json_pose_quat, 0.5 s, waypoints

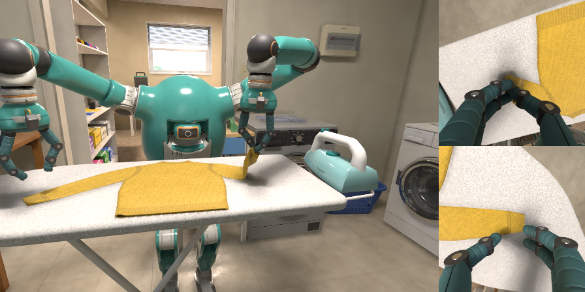R 521 -382 956, -1 1 -100, 61 -79 -1, 33, tips 0 -26 146, 12 25 147, -12 25 147. L 533 137 992, 0 -1 -100, -35 -94 1, 0, tips 0 4 145, 12 -6 147, -12 -6 147. Camera 1115 -94 1165, -94 22 -28, 22 98 2
{"right": {"position": [0.521, -0.382, 0.956], "rotation": [0.004, -0.946, -0.325, 0.002], "gripper": 0.033, "thumb": [0.000, -0.026, 0.146], "index": [0.012, 0.025, 0.147], "middle": [-0.012, 0.025, 0.147]}, "left": {"position": [0.533, 0.137, 0.992], "rotation": [0.006, 0.984, -0.179, 0.002], "gripper": 0.000, "thumb": [0.000, 0.004, 0.145], "index": [0.012, -0.006, 0.147], "middle": [-0.012, -0.006, 0.147]}}

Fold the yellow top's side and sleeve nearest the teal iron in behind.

{"right": {"gripper": 0.034}, "left": {"position": [0.528, 0.098, 1.005], "rotation": [0.005, 0.997, -0.082, 0.001], "thumb": [0.000, -0.023, 0.128], "index": [0.012, 0.018, 0.134], "middle": [-0.012, 0.016, 0.134]}}
